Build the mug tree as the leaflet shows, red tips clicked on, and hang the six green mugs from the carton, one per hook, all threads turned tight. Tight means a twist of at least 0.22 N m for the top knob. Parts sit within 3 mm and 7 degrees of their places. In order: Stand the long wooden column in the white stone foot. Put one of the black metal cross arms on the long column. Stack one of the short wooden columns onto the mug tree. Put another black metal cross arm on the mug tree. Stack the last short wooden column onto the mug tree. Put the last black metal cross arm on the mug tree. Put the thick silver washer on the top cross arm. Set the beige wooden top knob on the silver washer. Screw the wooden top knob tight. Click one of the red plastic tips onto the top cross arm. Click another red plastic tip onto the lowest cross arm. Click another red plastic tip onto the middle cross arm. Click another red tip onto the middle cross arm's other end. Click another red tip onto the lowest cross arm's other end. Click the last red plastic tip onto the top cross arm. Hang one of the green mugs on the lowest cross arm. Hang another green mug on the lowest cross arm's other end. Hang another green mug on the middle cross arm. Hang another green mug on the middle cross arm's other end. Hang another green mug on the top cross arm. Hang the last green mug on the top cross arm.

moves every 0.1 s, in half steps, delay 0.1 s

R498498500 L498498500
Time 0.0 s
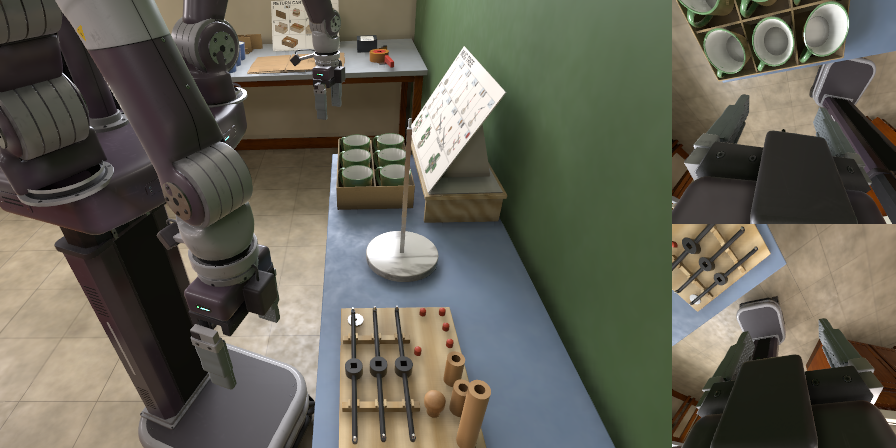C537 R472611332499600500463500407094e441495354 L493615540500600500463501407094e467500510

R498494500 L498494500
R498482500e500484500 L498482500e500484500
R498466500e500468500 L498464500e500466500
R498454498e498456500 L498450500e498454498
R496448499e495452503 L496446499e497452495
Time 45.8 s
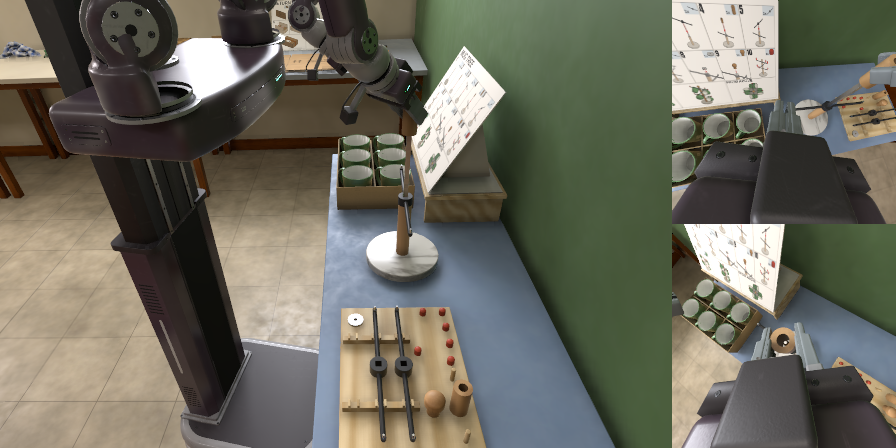C537 R538585449551572547567501425031e483479411 L526584494574563475468500405004e494481519

R498524498
R498554498
R498578500
R498594498
R498602498
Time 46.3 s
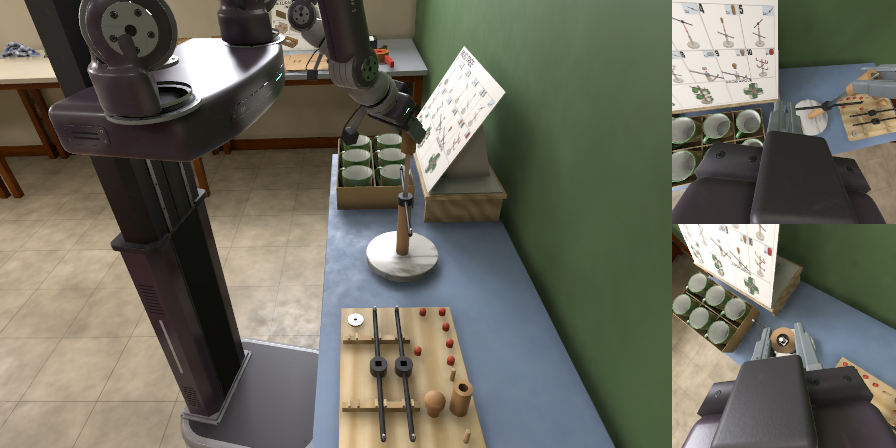C537 R538598450551572547567501425031e488487413 L526584494574563475468500405004e494481519

R498600498
R498588498
R498570498
R498546498
R498526498
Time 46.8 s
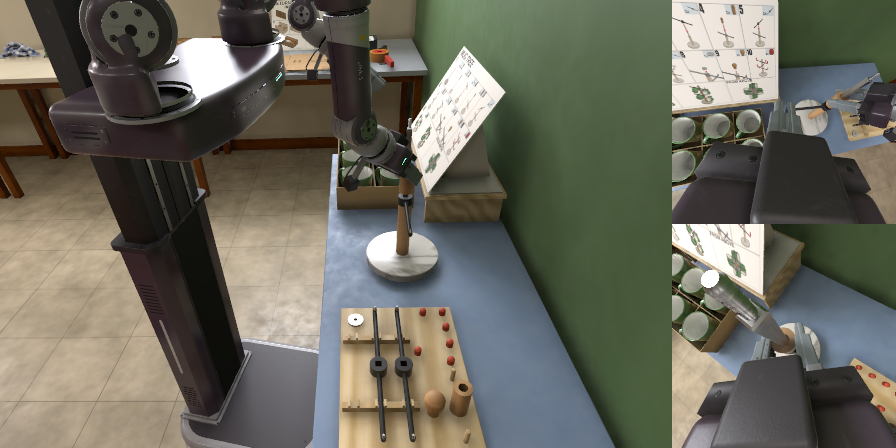C537 R538621449551572547567501425031e496509417 L526584494574563475468500405004e494481519

R498510498
hold
hold
hold
R500500498500500500500
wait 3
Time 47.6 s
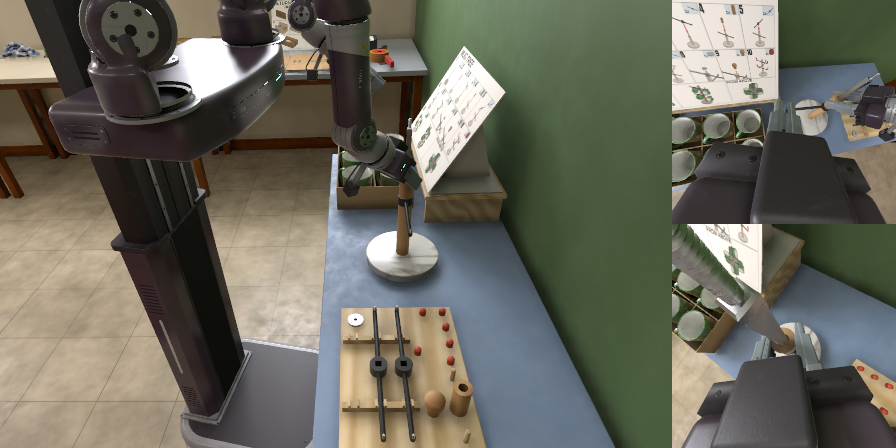C537 R538622449552571547567500425031e497512417 L526584494574563475468500405004e494481519

R498498498
hold
hold
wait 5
R498498498500500500517
hold
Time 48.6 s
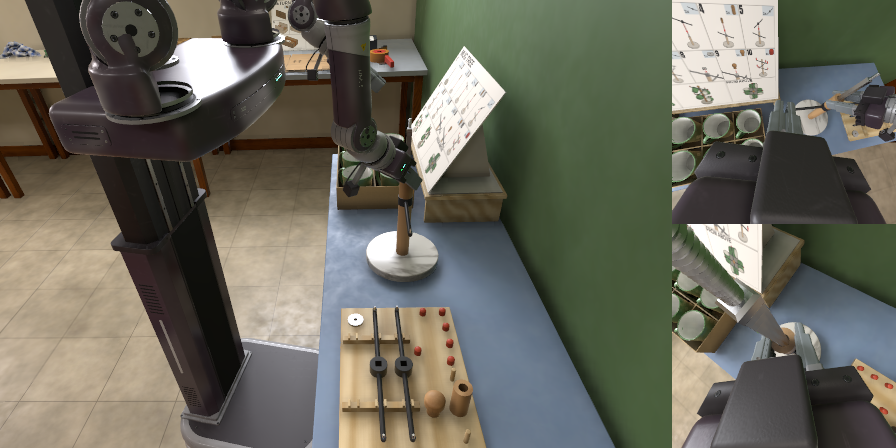C537 R538622449552572547567500425031e497512417 L526584494574563475468500405004e494481519

hold
hold
R495498497
R486486489
R474472478500498502500
R466466466495496503500
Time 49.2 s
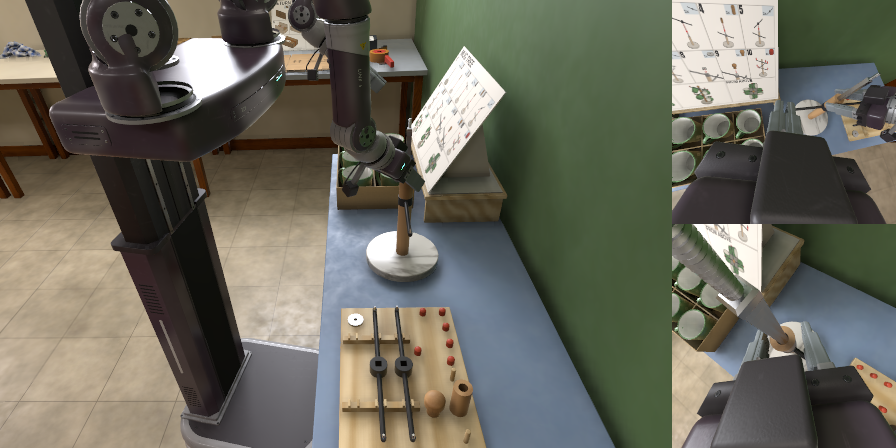C537 R537621448552572547567500425048e496511416 L526584494574563475468500405004e494481519

R460470457491492504500
R457496442479484512500
R454524425467476520500
R453546404458470526500
R448558387453466531478
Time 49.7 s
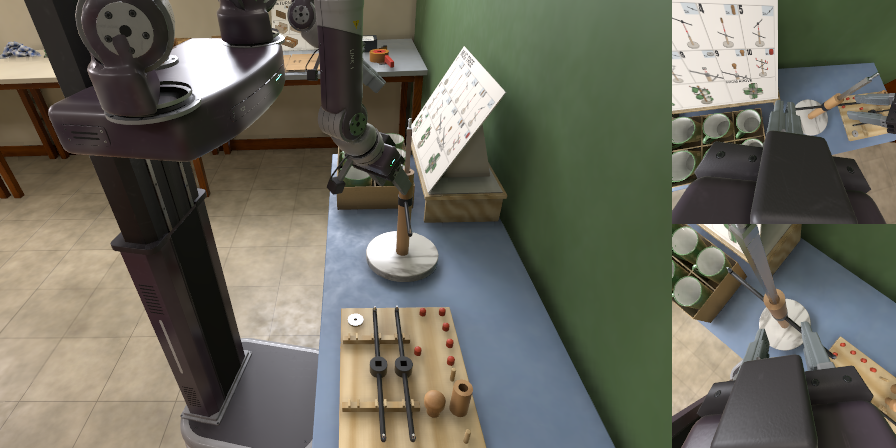C537 R527618436540582541575496434048e495501409 L526584494574563475468500405004e494481519

R455564376449466530500
R465568374449466528500
R471570373447466528500
R482566374448466526500
R487564375448464522500
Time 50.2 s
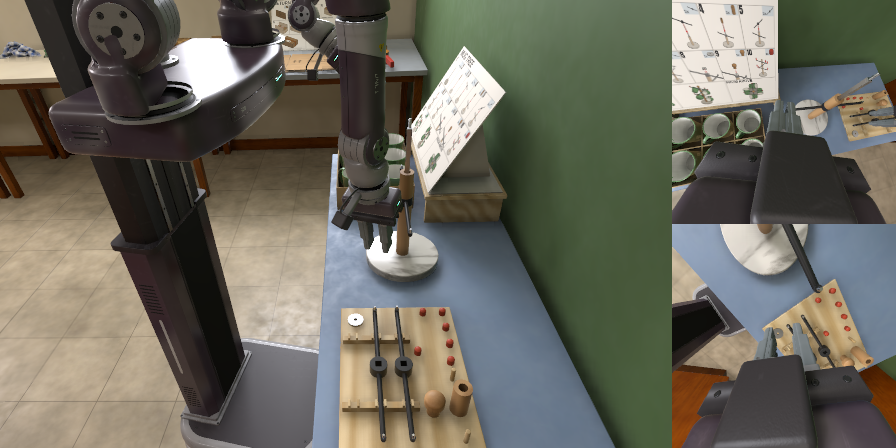C537 R517635405509599508593495462026e501509398 L526584494574563475468500405004e494481519

R489564375449462518500
R491564388452464512500
R495562409460468508500
R497554444473478502500
R499542477
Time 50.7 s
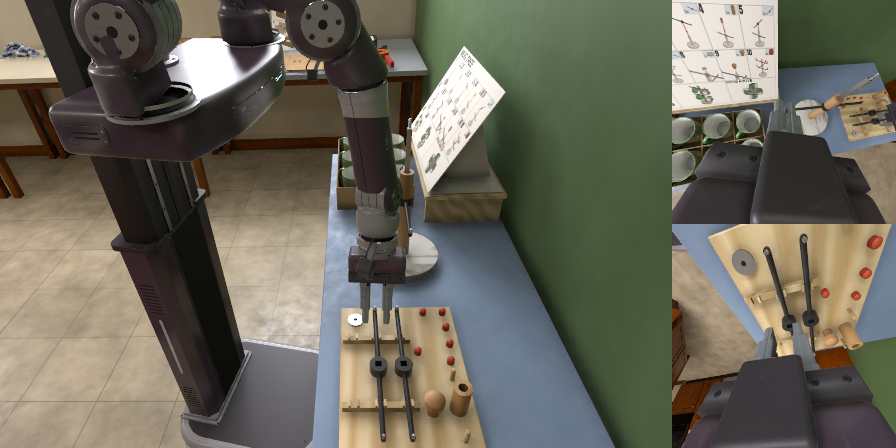C537 R514651378497596473600501492026e498530393 L526584494574563475468500405004e494481519

R499524496
hold
hold
hold
R498500498
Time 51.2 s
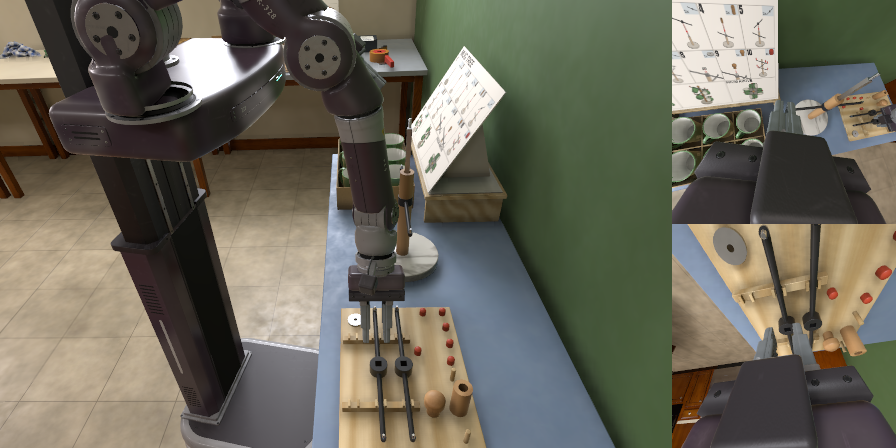C537 R514659373499594465600501499026e496537393 L526584494574563475468500405004e494481519

hold
R500510500498498500500
R503534507
R502550509
R501548504
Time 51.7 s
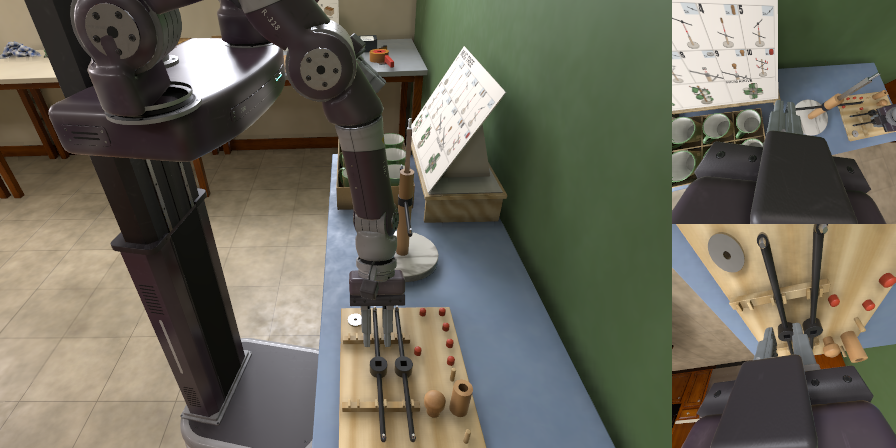C537 R515664374499593464600501499026e496541394 L526584494574563475468500405004e494481519

R500536502
R500520500
R500508500
R498502500
R498500500500500498474
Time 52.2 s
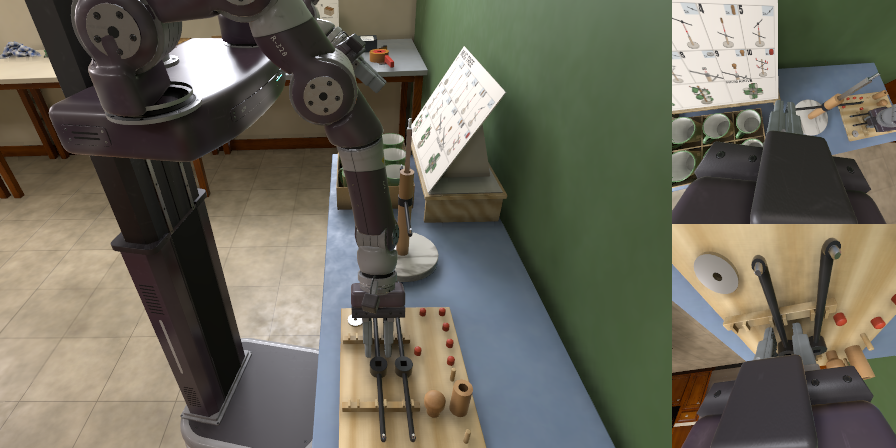C537 R515671374499593464600501500026e496550394 L526584494574563475468500405004e494481519

hold
hold
hold
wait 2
R498476500
R498450502500496502500
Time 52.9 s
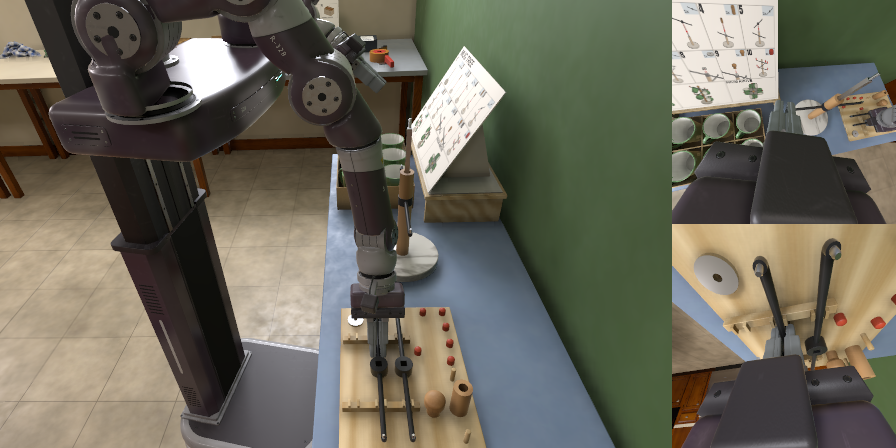C537 R515671374500593464600500499008e496550394 L526584494574563475468500405004e494481519

R501426515499484506500
R502414531500472510500
R506402548499462512500
R508396561499454514500
R507396565499452514500
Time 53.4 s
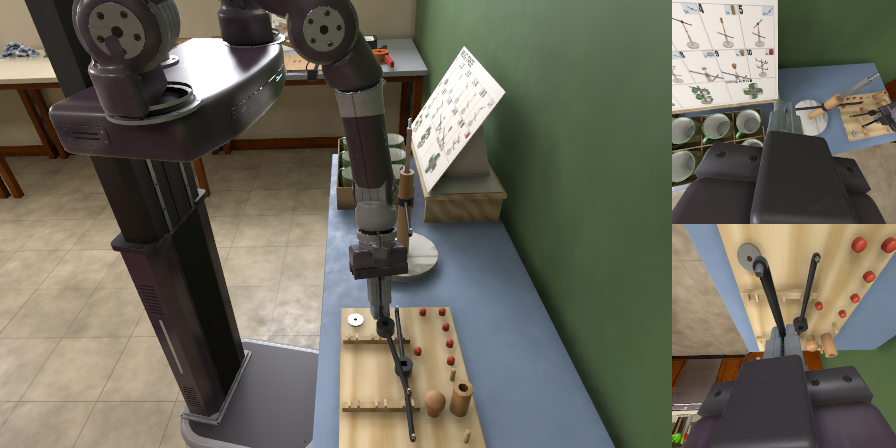C537 R517649382503593464597506523008e497531399 L526584494574563475468500405004e494481519

R508396567502452511500
R508396569502452509500
R506396569503450507500
R504396568503450505500
R506398569504452501500
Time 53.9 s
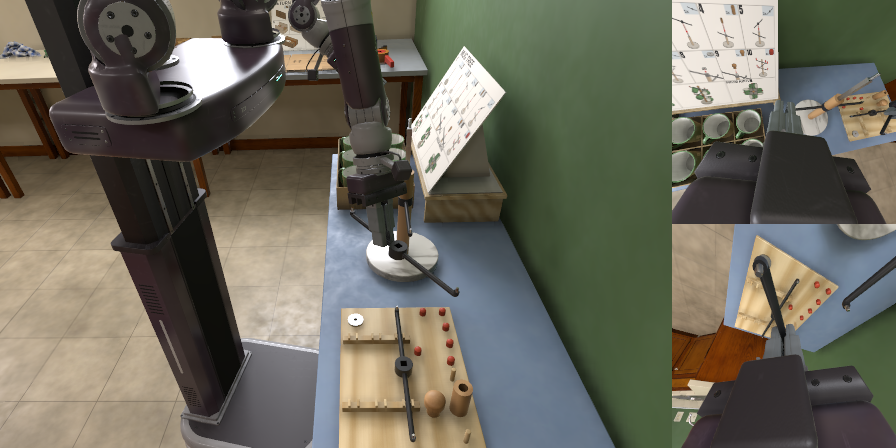C537 R519622400512594468577511563008e493504410 L526584494574563475468500405004e494481519

R506396571504450499500
R506396571505450497500
R505396573505448495500
R505398573505446495500
R504406570508446493500
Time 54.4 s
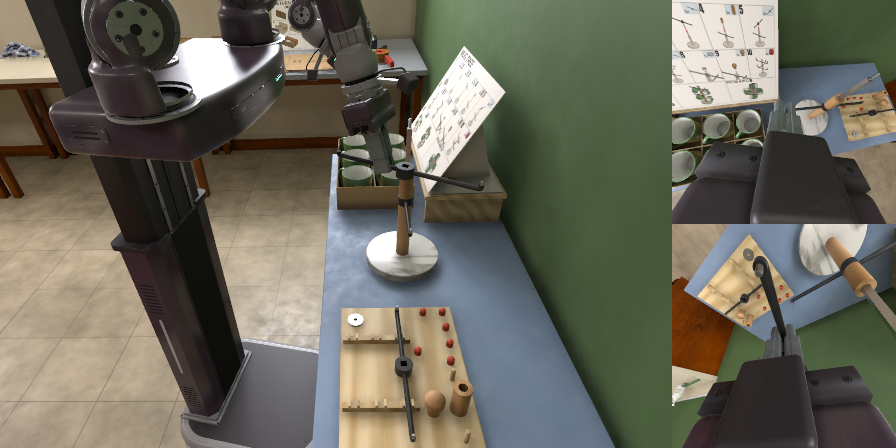C537 R521595419527594481541506591008e480480415 L526584494574563475468500405004e494481519

R504418568508450493500
R505446564506460493500
R507476555505472495500
R509498545504484499500
R507508534502494500500
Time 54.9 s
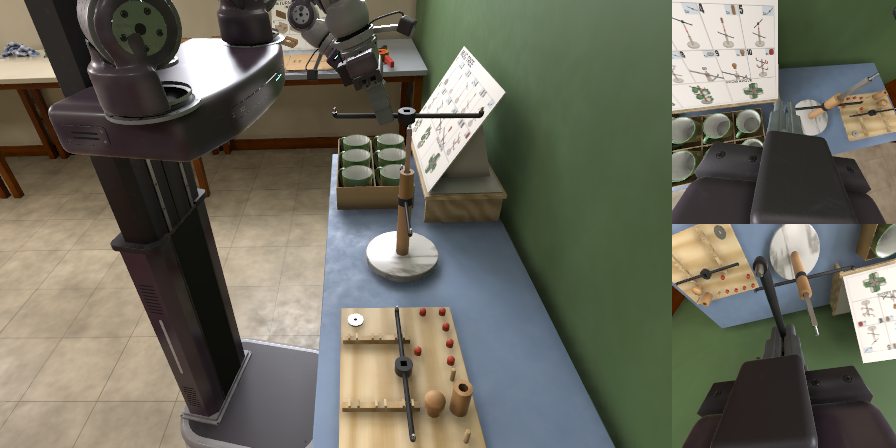C537 R523581435536593496508501600008e471468416 L526584494574563475468500405004e494481519

R505508517
R501502504
hold
hold
R499500512498500500500
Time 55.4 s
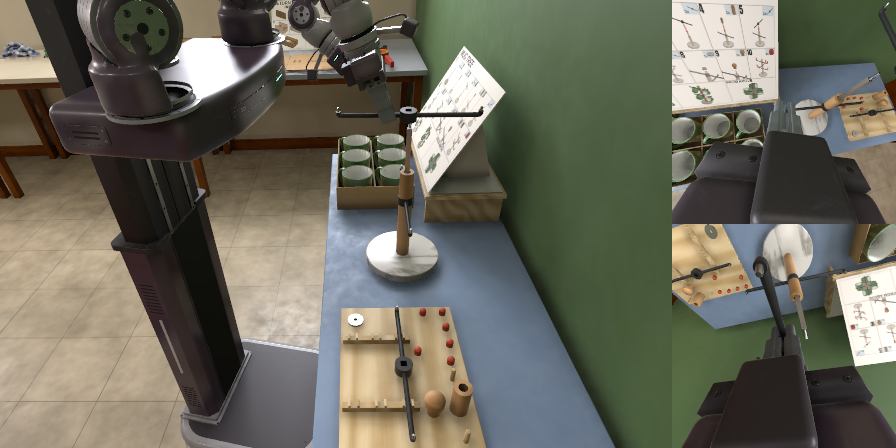C537 R524583440536593498505500600008e473470418 L526584494574563475468500405004e494481519

R504502529496502499500
R508504539496502499500
R507506536496500499500
R504512521
R501518506
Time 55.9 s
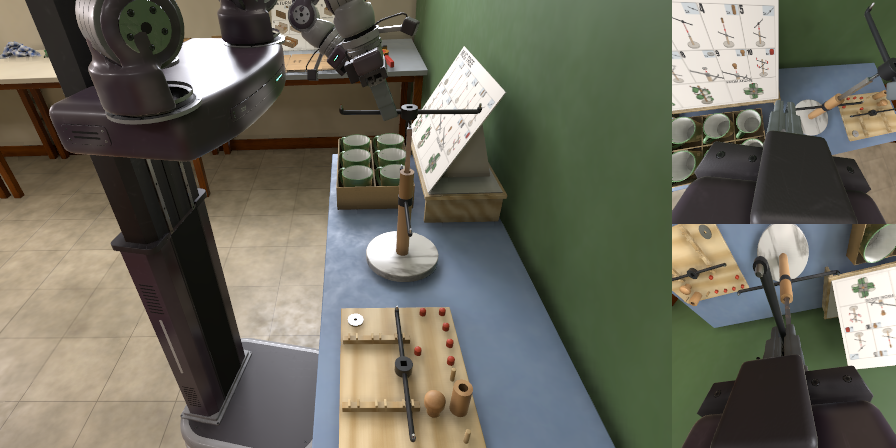C537 R526584448536593494506504600008e475472424 L526584495574563475468500405004e494481519

R500520498
R498518498
hold
R498502500
R498498500500500500500
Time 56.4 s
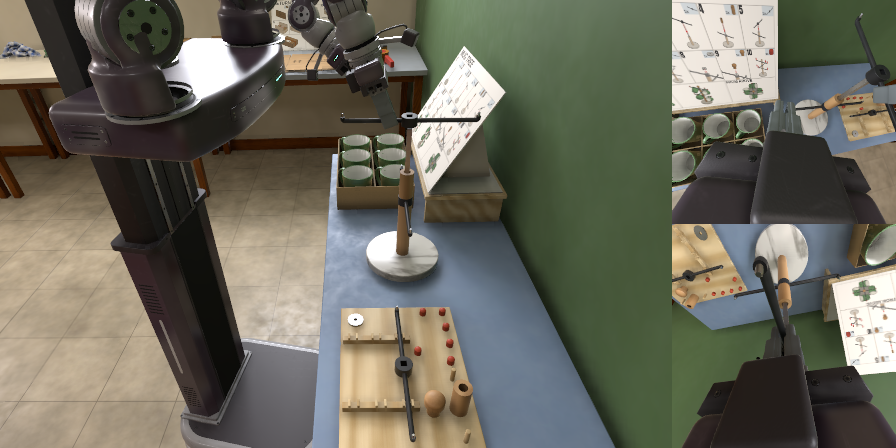C537 R526589448536593495506504600008e477476426 L526584494574563475468500405004e494481519

R496498497
hold
hold
R498500498500502500500
R500502498500502502500
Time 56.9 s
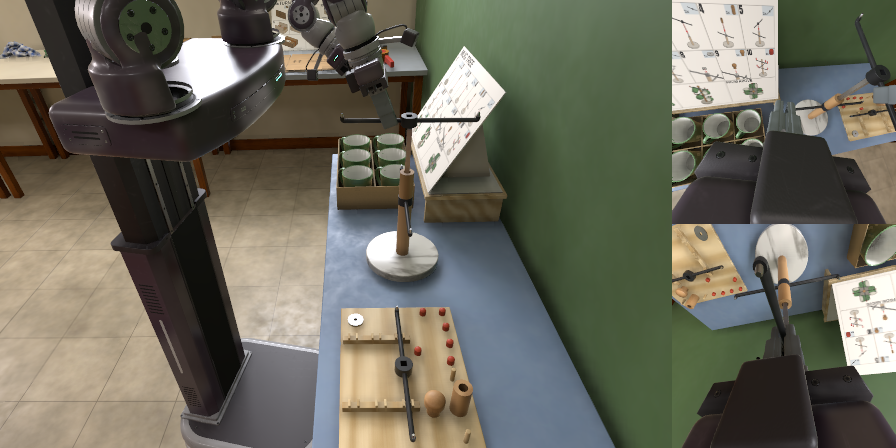C537 R526589448536593494506504600008e477476426 L526584494574563475468500405004e494481519

R500504498
R498504498
R498504498
R498504498
R496508497
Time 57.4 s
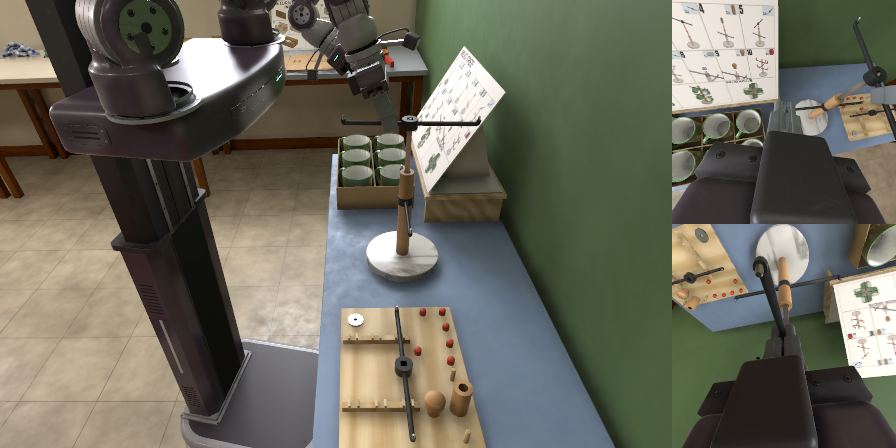C537 R526590448535594494507504600008e478477427 L526584494574563475468500405004e494481519

R496510497
R498510500
R498510500
R496508497
R496508497
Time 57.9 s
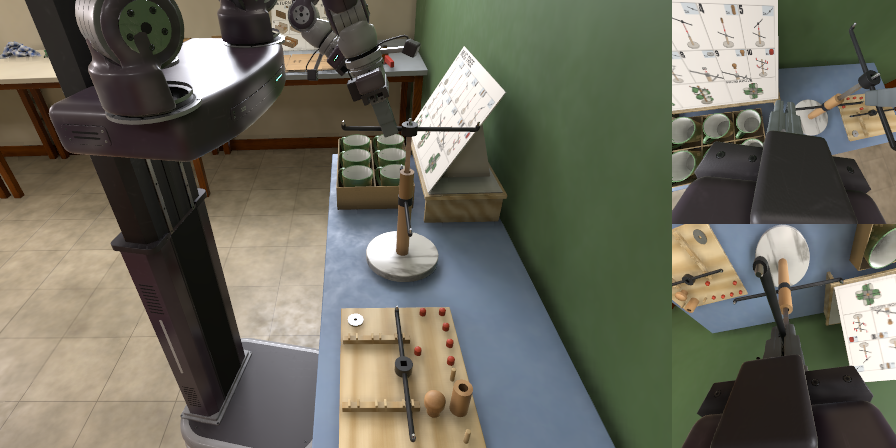C537 R526593448534594494507504600008e479479427 L526584494574563475468500405004e494481519

R498508498
hold
hold
hold
R496520497
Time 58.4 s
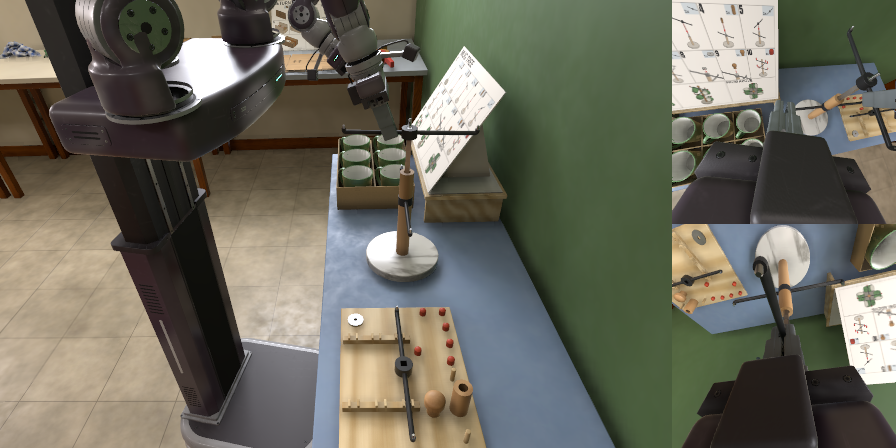C537 R526595448534594494507504600008e479481428 L526584494574563475468500405004e494481519

R498544500
R498558498
R498564500
R498558500
R498550500
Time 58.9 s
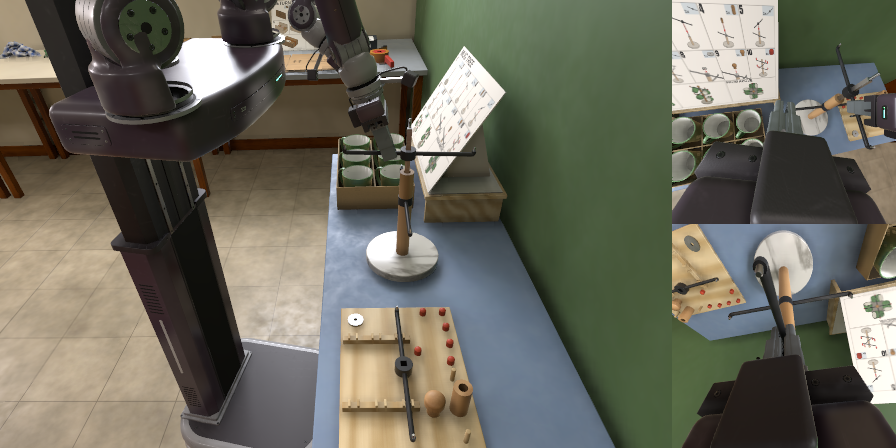C537 R526608448534594494507504600008e482490430 L526584494574563475468500405004e494481519

R498536498
R498520498
R498508498
hold
hold
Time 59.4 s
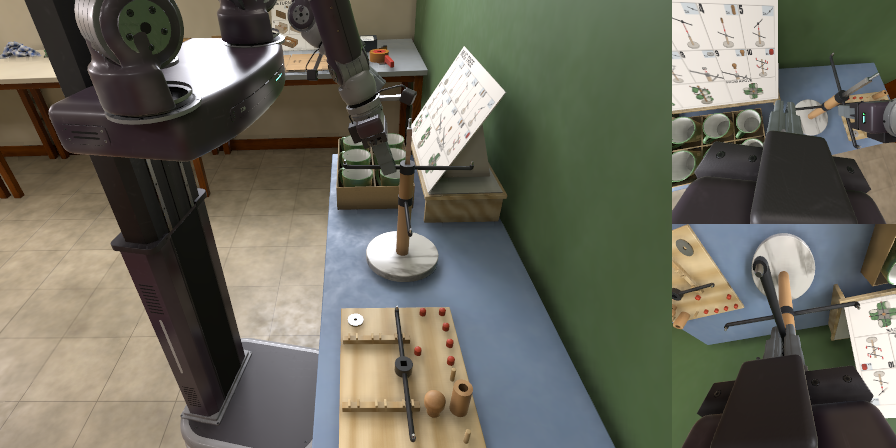C537 R526615448535593494507504600008e483498431 L526584494574563475468500405004e494481519

hold
R498498498500500500500
hold
hold
hold
R498500498500500500518
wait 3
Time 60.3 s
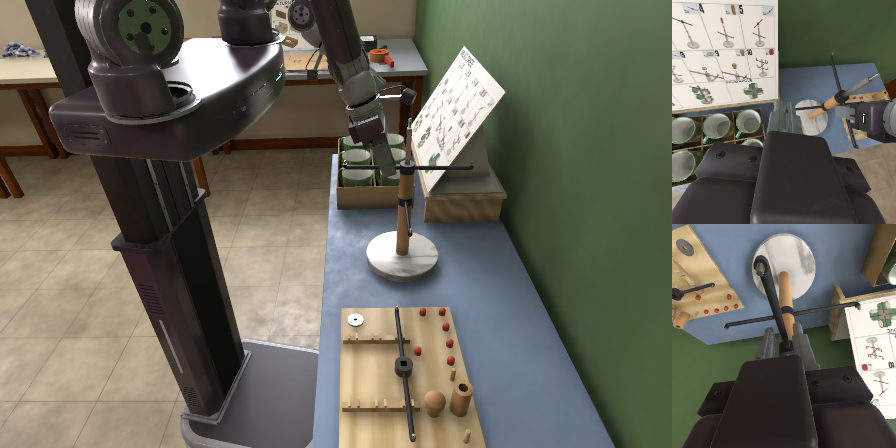C537 R526615448535594494507504600026e483498431 L526584494574563475468500405004e494481519

R496490499
R487470501
R480456496502506500522
R479458483505518505500
R483470464506534509500
